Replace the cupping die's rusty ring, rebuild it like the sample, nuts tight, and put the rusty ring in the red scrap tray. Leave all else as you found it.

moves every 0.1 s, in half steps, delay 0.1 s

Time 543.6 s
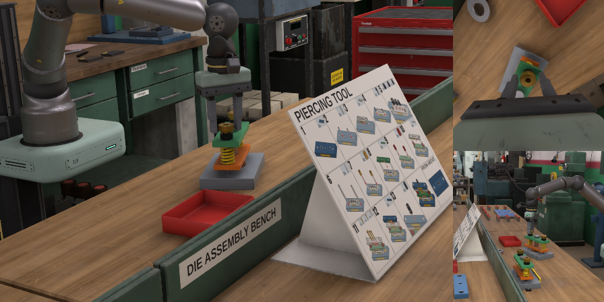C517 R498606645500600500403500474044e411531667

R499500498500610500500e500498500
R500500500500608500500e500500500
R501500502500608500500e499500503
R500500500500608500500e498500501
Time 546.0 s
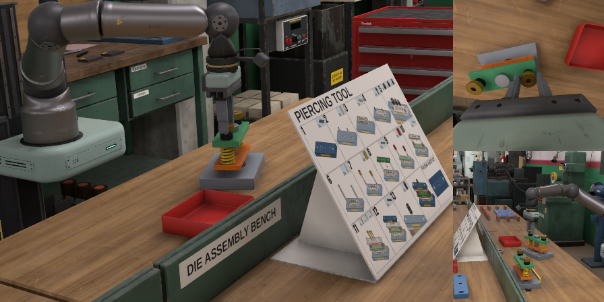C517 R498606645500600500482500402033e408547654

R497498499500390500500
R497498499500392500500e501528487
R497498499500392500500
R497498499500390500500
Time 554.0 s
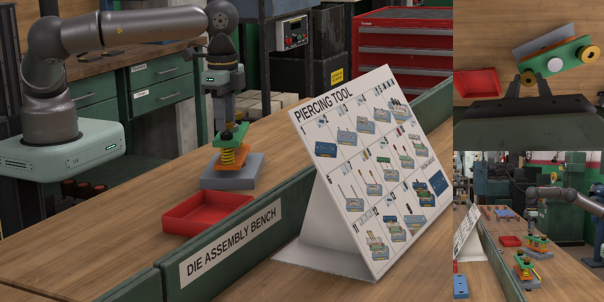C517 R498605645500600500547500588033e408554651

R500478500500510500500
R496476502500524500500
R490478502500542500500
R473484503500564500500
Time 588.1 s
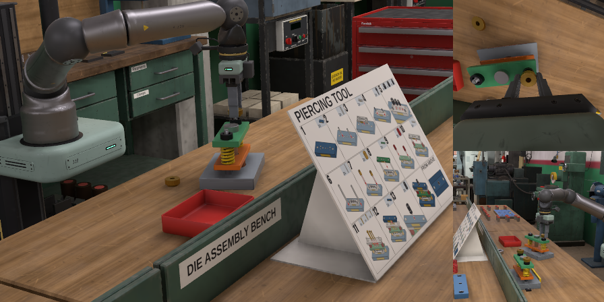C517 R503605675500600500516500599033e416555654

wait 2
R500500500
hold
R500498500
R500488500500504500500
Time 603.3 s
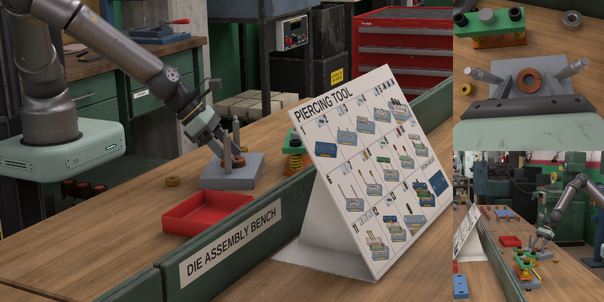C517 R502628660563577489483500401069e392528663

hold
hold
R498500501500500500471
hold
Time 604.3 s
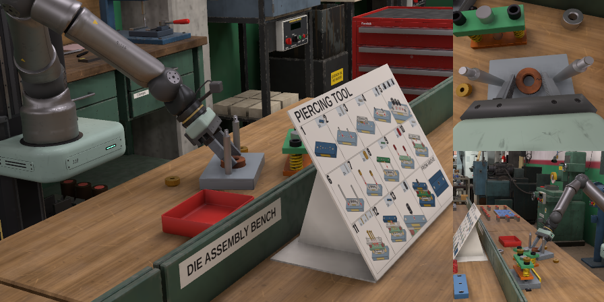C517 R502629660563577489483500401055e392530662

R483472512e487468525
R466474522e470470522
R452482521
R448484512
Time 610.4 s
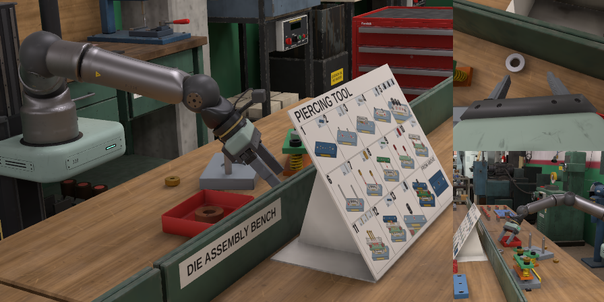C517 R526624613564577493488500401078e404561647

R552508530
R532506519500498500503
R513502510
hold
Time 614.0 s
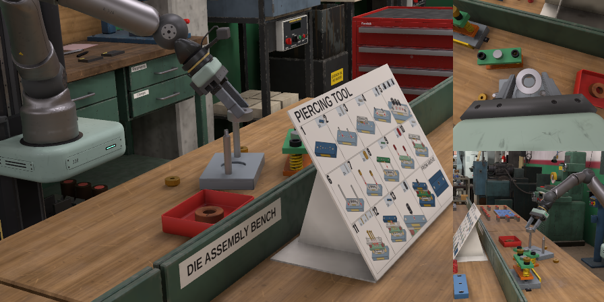C517 R506599654564576490485499401055e386519671

R475580524502502499500
R488584512
R496562506
R498538501
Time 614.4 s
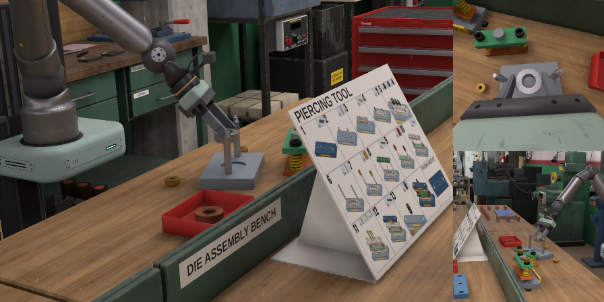C517 R500614660564576490484500401055e392514679

R497516499
hold
hold
hold
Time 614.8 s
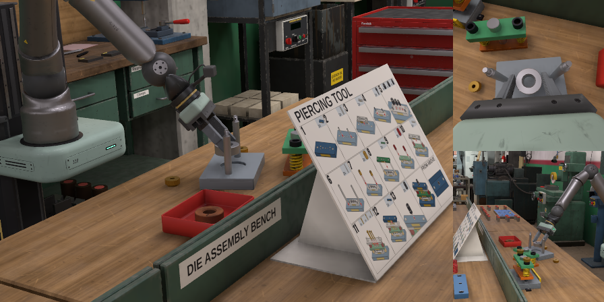C517 R499620660564576490484500401055e397513681

hold
R504508500
R511518500
R514524498498502501500
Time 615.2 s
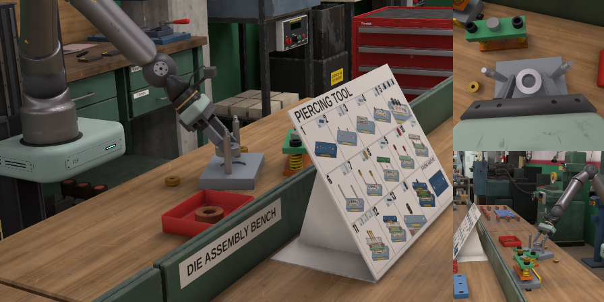C517 R500621660564576490484500401055e398513681

R512526497
R506522499500500500500
R501516497e512508493
R499512498e505508491
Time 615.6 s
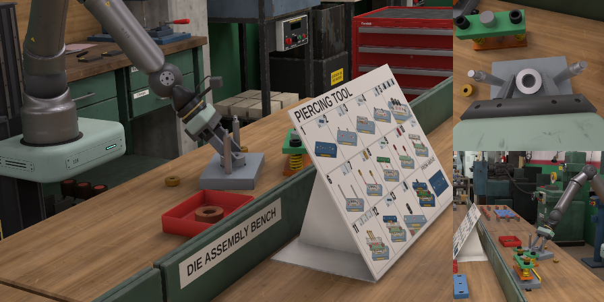C517 R502627660563577489483500401055e407514684

R501510502e504506494
R498506501e500504496
Re499502498
hold
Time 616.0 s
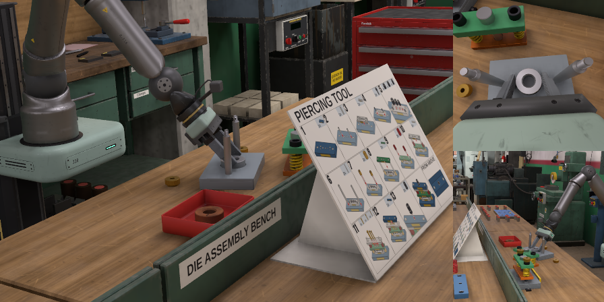C517 R502628660564576489483500401055e408515683

hold
R500498500
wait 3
R500500500500500500512
hold
hold
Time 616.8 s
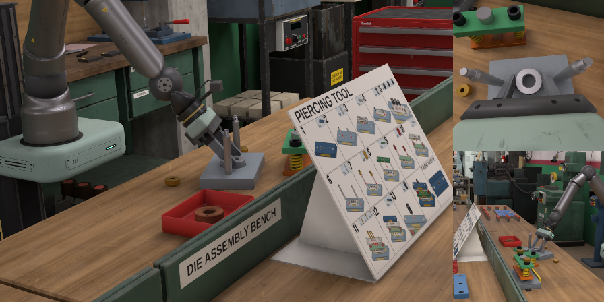C517 R502628660563577489483500401055e408515683

hold
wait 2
R496492502
R492480501
R487460501
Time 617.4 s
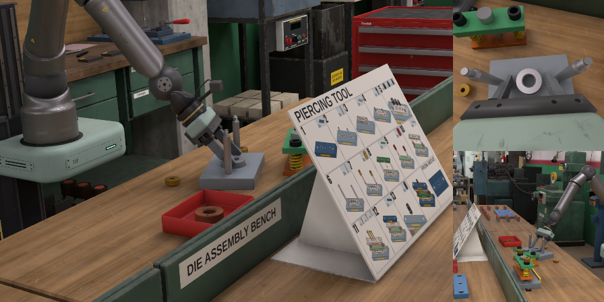C517 R502628660563577489483500401067e407515683

R486444502
R490430502
R498420501
R505422496
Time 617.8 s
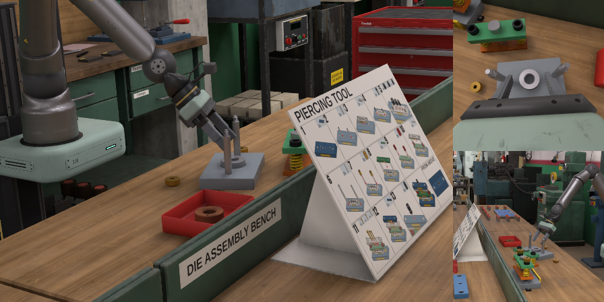C517 R499616660563577489483500401067e395512682

R510434493
R521460489
R530486483
R541506473
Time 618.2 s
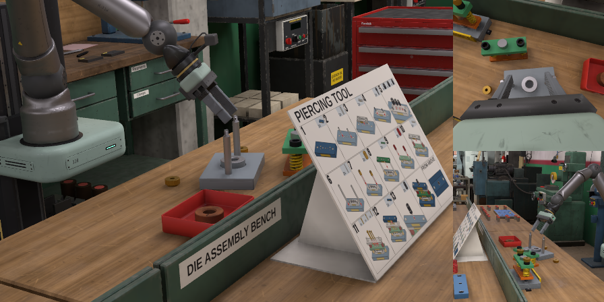C517 R502602659563577489483500401067e387512680

R548516470
R540518476
R526512484
R509504492
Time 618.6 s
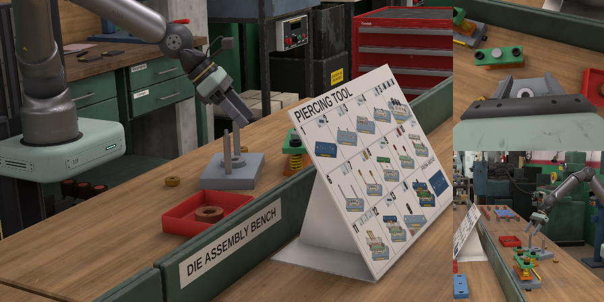C517 R511604653563577489483500401067e394518674

R503502497
hold
hold
B500501500
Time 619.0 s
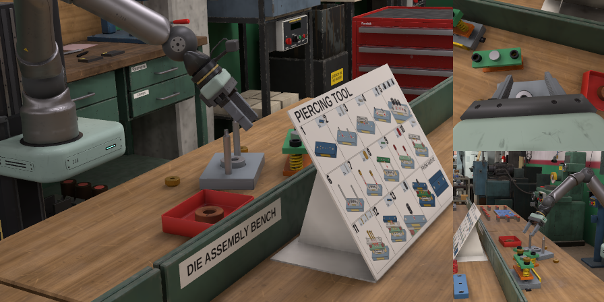C517 R512605652563577489483500401067e396519673

B500510500
B500525500
B500539500
B500547501
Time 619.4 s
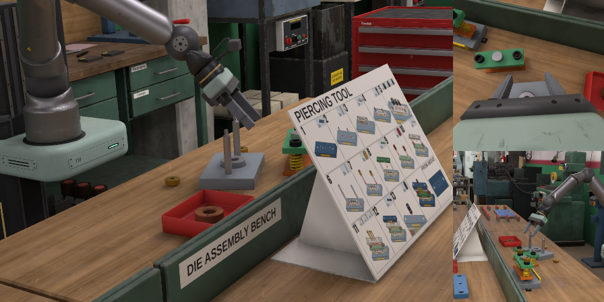C517 R515605656564576489483500401067e398519677

B500547501
B501540500
B501526500
hold
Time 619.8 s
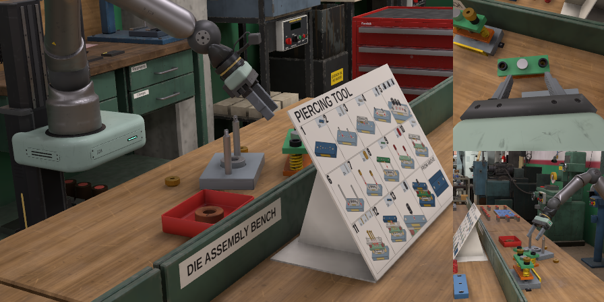C517 R526605673563577489483500401067e409519694

R497498497
hold
hold
hold
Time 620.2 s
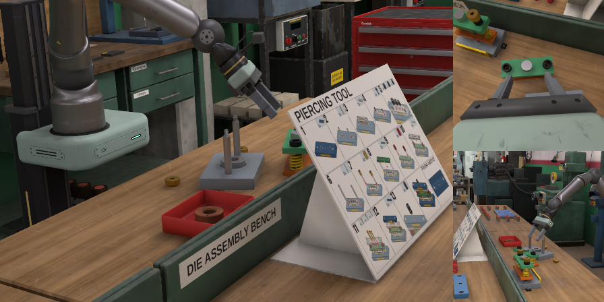C517 R527605675563577489483500401067e410519696

hold
R503502501502494504500
R505504502501484506500
R507510501501472513500
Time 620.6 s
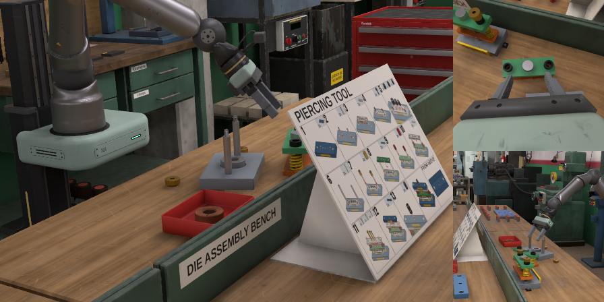C517 R527605675562578492487500401067e410520694

R511510504500458520503
R515514504498444525500
R518516505495434528504
R517518504491430528500
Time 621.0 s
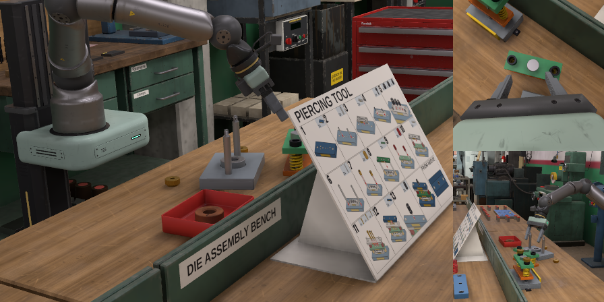C517 R530608676548587511523500403073e412536681

R516518502486430528500
R515516500482430528500
R516516497478430525504
R517516495474430520500
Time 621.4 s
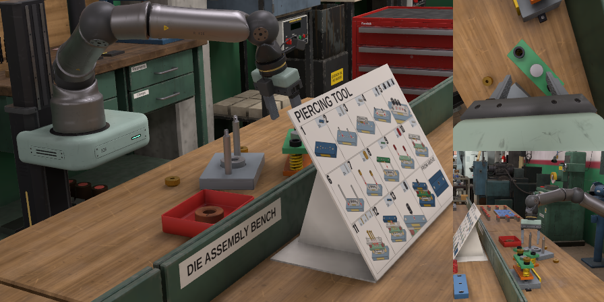C517 R534611676520596520570500429077e430550679

R518514492472432516500
R516512493475440513500
R515510494480452509500
R510506493485466505500
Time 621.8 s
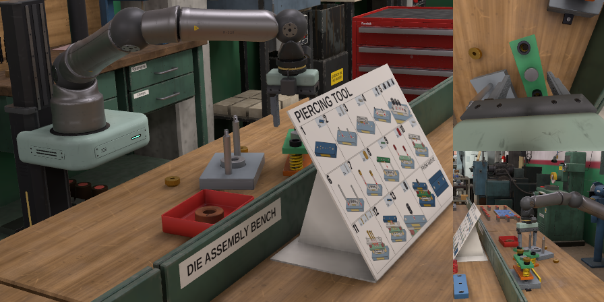C517 R538614675502600506595500470077e446555686

R507502497490480502500
R504500498496492500500
hold
hold
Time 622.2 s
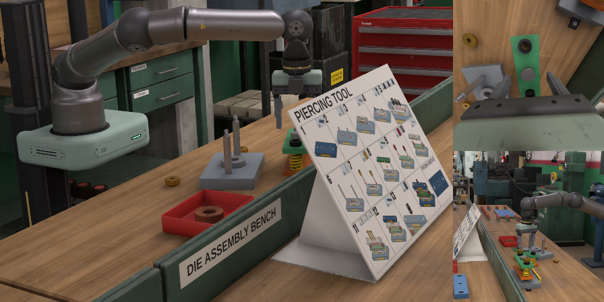C517 R539615674500600500599500483077e450555688

R500500500500500500500
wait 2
R498512501
R498528501
R499550498
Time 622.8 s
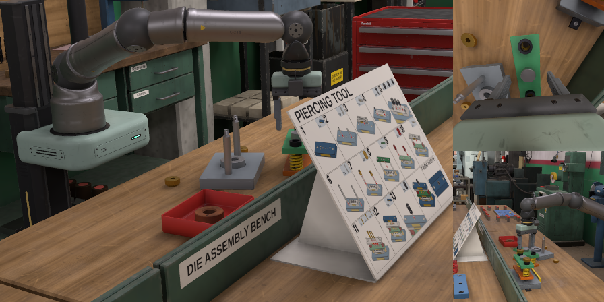C517 R539617674500600500599500483077e450555688

R500564500
R500568500
R498566501
R500552500e503516497
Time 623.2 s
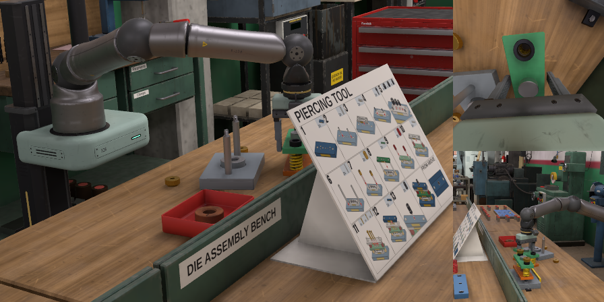C517 R539630674500600500599500483077e450561685

R500534500
R501514502
R500504500
hold
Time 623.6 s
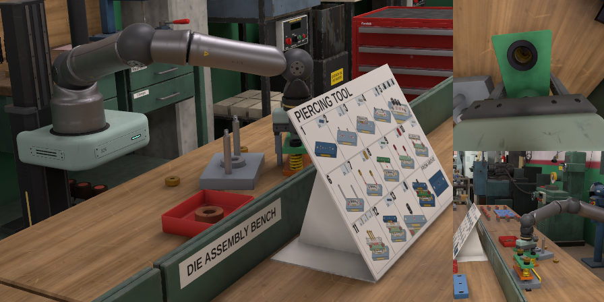C517 R539637674500600500599500483077e450564685

R500500500500498500460
R500500500500498500460
R500500500500500500470
hold
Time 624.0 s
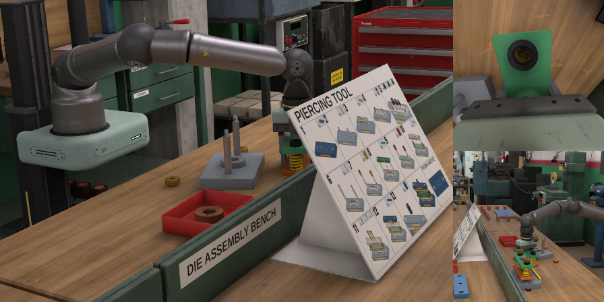C517 R539637674500600500599500483058e450564685

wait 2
R500490500
R497480499
R493464499
R487444499
R476424500
